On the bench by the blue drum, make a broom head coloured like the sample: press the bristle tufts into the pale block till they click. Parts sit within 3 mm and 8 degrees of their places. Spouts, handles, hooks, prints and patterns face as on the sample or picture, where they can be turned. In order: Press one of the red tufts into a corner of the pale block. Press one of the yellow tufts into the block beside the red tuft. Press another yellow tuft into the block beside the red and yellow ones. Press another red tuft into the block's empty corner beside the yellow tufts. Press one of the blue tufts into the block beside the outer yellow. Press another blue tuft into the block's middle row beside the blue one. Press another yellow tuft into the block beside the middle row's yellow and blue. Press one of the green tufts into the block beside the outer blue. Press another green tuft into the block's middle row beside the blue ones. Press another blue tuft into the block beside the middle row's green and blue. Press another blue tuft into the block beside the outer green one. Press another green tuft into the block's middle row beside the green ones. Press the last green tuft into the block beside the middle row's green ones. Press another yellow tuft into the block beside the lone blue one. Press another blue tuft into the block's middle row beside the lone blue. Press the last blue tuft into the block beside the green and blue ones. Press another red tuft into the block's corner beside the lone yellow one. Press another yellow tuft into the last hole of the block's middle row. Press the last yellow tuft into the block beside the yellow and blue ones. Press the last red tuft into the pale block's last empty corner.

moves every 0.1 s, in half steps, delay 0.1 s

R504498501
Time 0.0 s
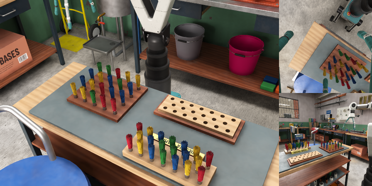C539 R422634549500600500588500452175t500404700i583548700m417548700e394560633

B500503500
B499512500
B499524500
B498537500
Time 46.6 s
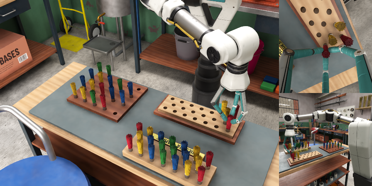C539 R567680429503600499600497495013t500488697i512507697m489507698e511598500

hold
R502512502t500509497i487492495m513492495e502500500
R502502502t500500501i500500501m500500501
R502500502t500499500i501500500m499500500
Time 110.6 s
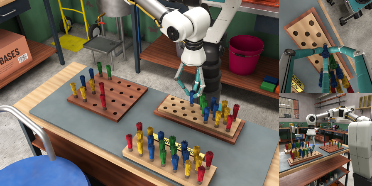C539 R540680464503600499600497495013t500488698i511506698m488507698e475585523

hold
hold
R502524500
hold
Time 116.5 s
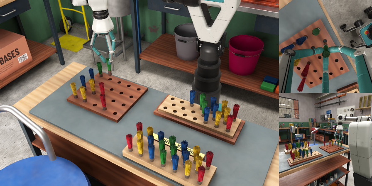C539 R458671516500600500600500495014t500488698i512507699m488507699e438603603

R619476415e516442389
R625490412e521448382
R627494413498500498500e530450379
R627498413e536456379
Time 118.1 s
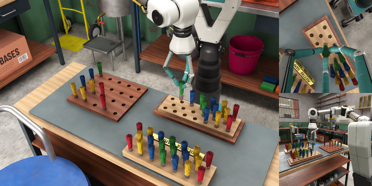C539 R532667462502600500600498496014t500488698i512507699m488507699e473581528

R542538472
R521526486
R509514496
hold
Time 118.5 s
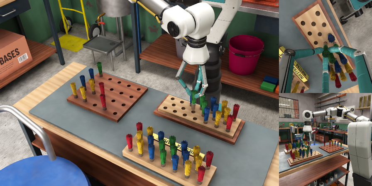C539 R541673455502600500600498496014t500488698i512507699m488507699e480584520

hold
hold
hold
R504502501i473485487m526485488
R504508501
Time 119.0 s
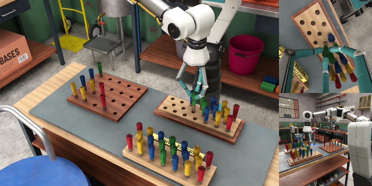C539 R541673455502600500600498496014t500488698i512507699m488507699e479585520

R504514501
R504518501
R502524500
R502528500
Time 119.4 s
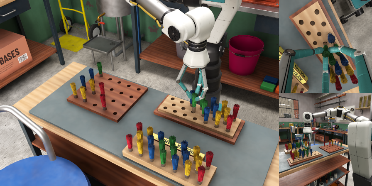C539 R541676455502600500600498496014t500488698i512507699m488507699e479586520

R502528502
R504528503
R504526503
R504528501
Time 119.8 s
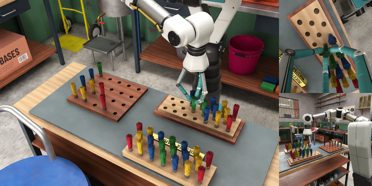C539 R541680455502600499600498496013t500488698i512507698m488507698e479588519

hold
R502526500t500519493i475486489
hold
hold
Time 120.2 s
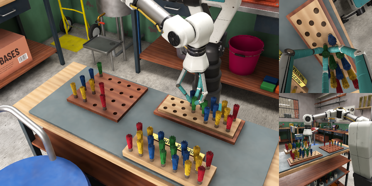C539 R541680455502600499600497495013t500488698i512507698m488506698e479588519

R502512500t500510497i487493495m513492495
R502502500t500499500i499500500m500500501
R502500500i501500500m499500500
R504498503t500498500i501500500m499501500
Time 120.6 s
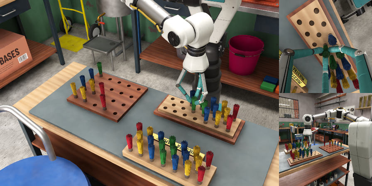C539 R541680455502600499600498496016t500486698i513507698m487507699e479588519

R504492503t500498500i501501500m499501500
R504486503t500498500i502501500m498501500
R504474503t500498500m498501500
R501462504i502501500m497501500
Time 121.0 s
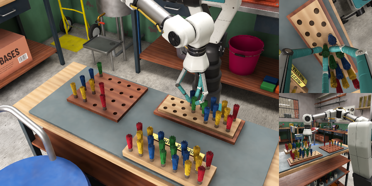C539 R541679455502600500600498496021t500484698i515508698m485508699e479587519

R489446512t500497501i502501501m497502501
R471438523t500497501i502502501
R440448545500500502500t500497501
R414468565t500498501i501501501m499501500
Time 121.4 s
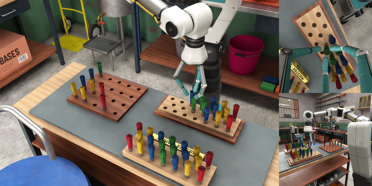C539 R538672457502600499600498496027t500481699i517510699m483510699e478584522

R393484579
R383494585i501500500e411498601
R381498589
R383498589
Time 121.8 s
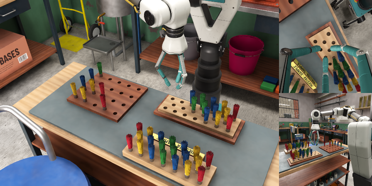C539 R519669471502600499600498496029t500479700i518510699m482511699e462582540

R385498589
R383498587
R383498587
R383500589504500503500
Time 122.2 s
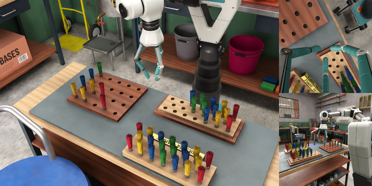C539 R503669483502600499600498496029t500479700i518510699m482511699e452584554

R383500589e449532626
R383498587
R383498587
R383498587
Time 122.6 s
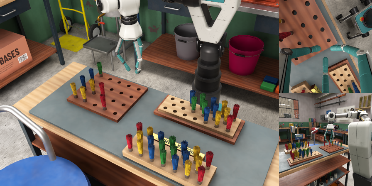C539 R483669496501600500600499496029t500479700i518510699m482511699e443589574

R383498589
R383498589e482558623
R383498589e491554618
R385502588
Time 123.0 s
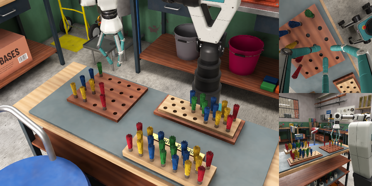C539 R462669512501600500600499496029t500479700i518510699m482511699e439600598

R397510578
R412520566
R440528545
R466532526
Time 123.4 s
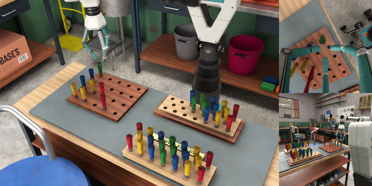C539 R447672523501600500600499496029t500479700i518510699m482511699e439608611

R489524512
hold
R504504501500500502500
R504500501
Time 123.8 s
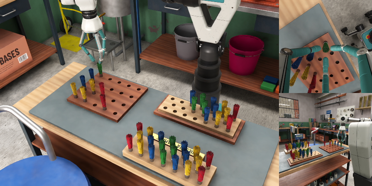C539 R445675525501600500600499496029t500479700i518510699m482511699e439610613

hold
hold
R502508500
R502520502
R502530502
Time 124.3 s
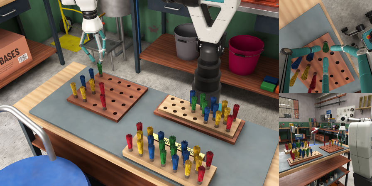C539 R445675525500600500600500496029t500479700i518510699m482511699e439610613

R504532503t500503500i498499500m502499500
R504526501t500505500i496498500m504498500
R504518501t500505500
Rt500505500i496498500m504498500
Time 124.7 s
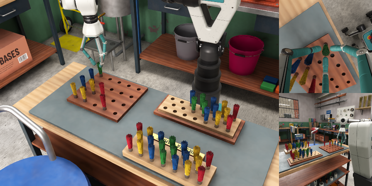C539 R445681525500600500600500496023t500483700i516509699m484509699e439612613

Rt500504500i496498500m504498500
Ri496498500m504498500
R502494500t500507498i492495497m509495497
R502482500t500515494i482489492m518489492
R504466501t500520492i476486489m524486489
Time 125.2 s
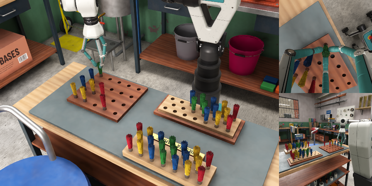C539 R445682525500600500600500496016t500486700i513508700m487508700e439612613

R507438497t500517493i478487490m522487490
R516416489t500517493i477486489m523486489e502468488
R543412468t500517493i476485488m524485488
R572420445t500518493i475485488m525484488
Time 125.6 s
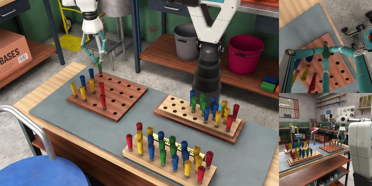C539 R445674524500600500600500496014t500489698i512507699m488508699e439610613

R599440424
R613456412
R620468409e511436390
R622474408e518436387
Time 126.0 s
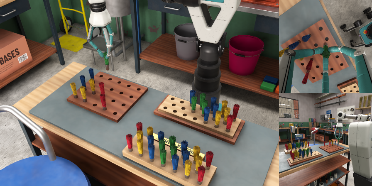C539 R458664514500600500600500496013t500488698i512507699m488507699e439600600

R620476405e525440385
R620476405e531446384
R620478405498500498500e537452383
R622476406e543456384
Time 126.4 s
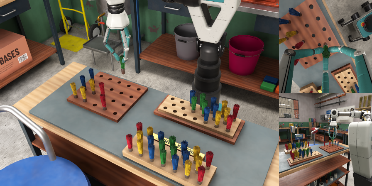C539 R476660499500600500600500496013t500489698i512507699m488507699e443589581

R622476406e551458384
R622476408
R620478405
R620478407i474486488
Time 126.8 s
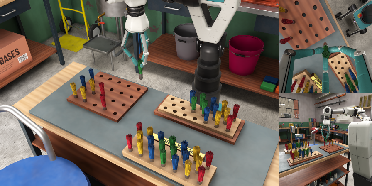C539 R497656482501600500600499496013t500489698i512507699m488507699e454580556

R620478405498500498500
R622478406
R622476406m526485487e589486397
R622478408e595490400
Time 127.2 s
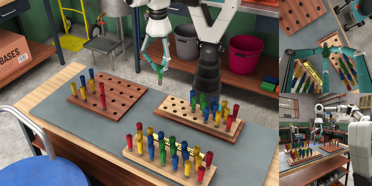C539 R515653467501600500600499496013t500489698i512507699m488507699e466577538

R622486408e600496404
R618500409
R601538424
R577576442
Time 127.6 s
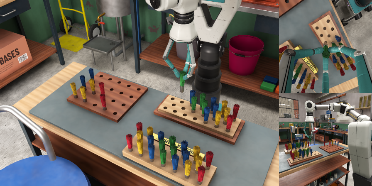C539 R531651454501600501600499496013t500489698i512507699m488507699e479576526

R547602466498500498500
R523604484
R509588496
R504566501
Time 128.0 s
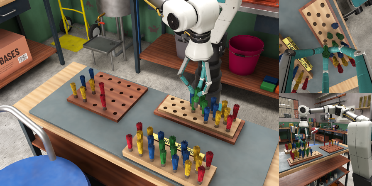C539 R541665446502600500600498496013t500489698i512507699m488507699e486583517

R504540501
hold
hold
hold
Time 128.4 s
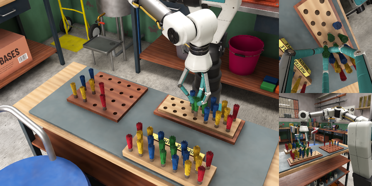C539 R541673446503600500600497496013t500489698i512507699m488507699e485587516

hold
R502504502
R502508502500500502500
R502514502
R502518500
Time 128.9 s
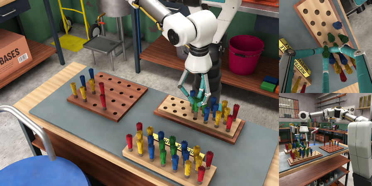C539 R541674446503600500600497496013t500489698i512507699m488507699e485587516

R502524500
R502528500
R502528500
R504526501t500517494i473485487
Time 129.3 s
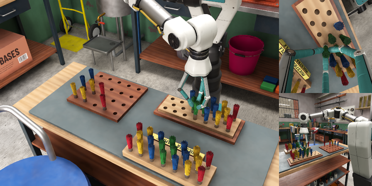C539 R541678446502600500600498496013t500489698i512507699m488507699e485588515

R504524501
R504524503
R502524502
hold
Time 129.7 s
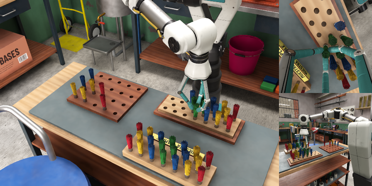C539 R541680446502600499600498495013t500488698i512507698m488507698e484590514

Rt500519492i475486489m525486489
hold
hold
hold
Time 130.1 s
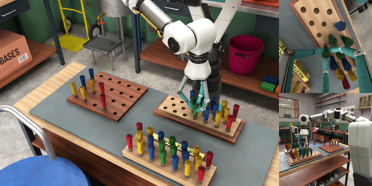C539 R541681446502600499600498495013t500489697i512507698m489507698e484590514

R504510501t500514495i481489492m519489492
R504502501t500505499i493496498m507496498
R504500501t500499500i500500501m499500500
R504498503t500499500i501501500m499501500
R504496503t500498500i501501500m499501500
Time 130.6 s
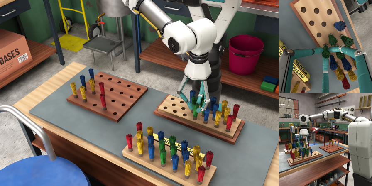C539 R541680446502600500600498495016t500487698i513507699m487508698e485590514

R504490503t500498500i501501500m499501500
R504476503t500498500i502501500m498501500
R502462502
R491446506t500498500i502501500m498501500
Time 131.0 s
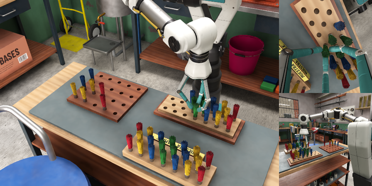C539 R541679446502600500600498496021t500484698i515509699m485509698e484589514

R475436513t500497501i502501501m497501501
R443444530t500496502i502501501e461468543
R412462544i502501501m498501501e435476561
R390480554t500498501e419488572
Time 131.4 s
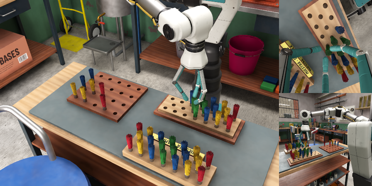C539 R536670448502600500600498496027t500480699i517510699m483510699e482585518

R378492560t500499500
R374496561502500502500t500499500
R374498561
R376500561
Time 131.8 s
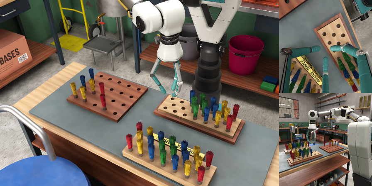C539 R514669458502600499600498496029t500479700i518510700m482510699e466584534

R376500561
R374498561
R376498561
R376498563e443516593
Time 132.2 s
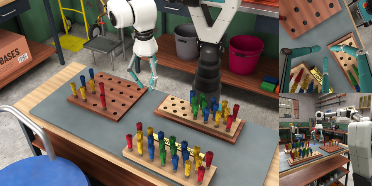C539 R494669468501600500600499496029t500479700i518510700m482510699e454586548

R376498563
R374498561
R374498561
R374498561
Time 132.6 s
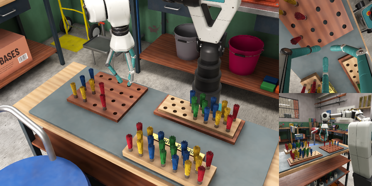C539 R474669478501600500600499496029t500479700i518510700m482510699e446589563

R376498561
R376498561e472526580
R378500560500500502500e477524575
R389510556
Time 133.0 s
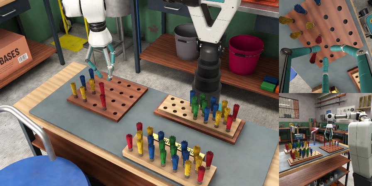C539 R456669486501600500600499496029t500479700i518510700m482510699e442593573

R407518547
R437528532
R466532518502500502500
R486524508
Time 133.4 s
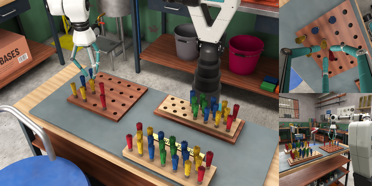C539 R441673493501600500600499496029t500479700i518510700m482510699e439597583

hold
hold
R504500501
hold
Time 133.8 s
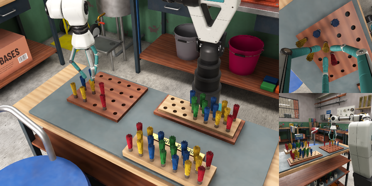C539 R440675493500600500600500496029t500479700i518510700m482510699e439598583

hold
R504510501
R504520503
R504530503
R502530502t500503500i497498500m502499500
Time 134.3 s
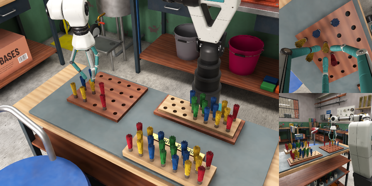C539 R440676493500600500600500496029t500479700i518510700m482510699e439598583

R504526501t500505500i495497500m504498500
R504518501t500505500
R504510501t500505500i495497500m504498500
Rt500504500m504498500
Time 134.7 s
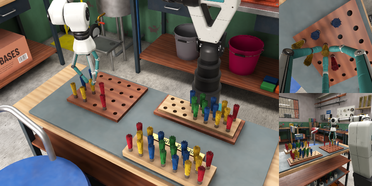C539 R440681494500600500600500496020t500483699i514508700m485509699e439600583

Rt500507498i491495497m509495497
R502494500t500514494i481489491m519489492
R502484500t500519492i474485487m525485488
R502468500i476486488m523486489
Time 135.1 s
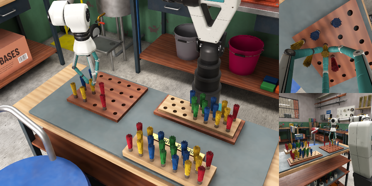C539 R440682494500600500600500496014t500487699i511506699m488508699e439600583

R504440501t500519493i474485488m525485488
R506416501e509468504
R510392500
R521380498
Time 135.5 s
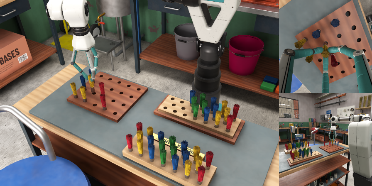C539 R440675494500600500600500496014t500487698i511506699m488507699e439598583

R551392490
R583414482
R611450473
R627478468
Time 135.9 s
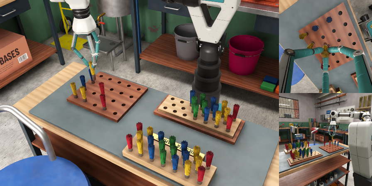C539 R448657492500600500600500496014t500487698i511506699m488507699e442590580

R635500467e518476451
R637510468e521476447
R639512468500500498500e523476443
R639514468
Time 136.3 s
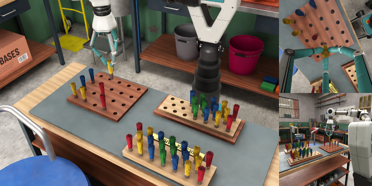C539 R468657486500600500600500496014t500487698i511506699m488507699e446585571

R639514468
R639514468498500498500
R639512468
R639512468498500498500e544482423
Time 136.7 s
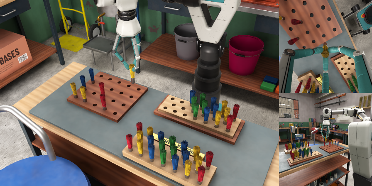C539 R487659481500600500600500496014t500487698i511506699m488507699e450582562

R639514468e551482418
R639516466e555482419
R637522468
R630530469
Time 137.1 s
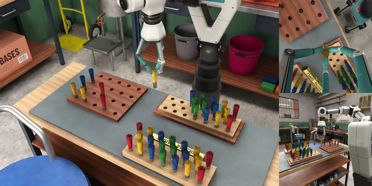C539 R511662475501600500600499496014t500487698i511506699m488507699e461578545

R613542473
R592552479
R564552486
R540544494
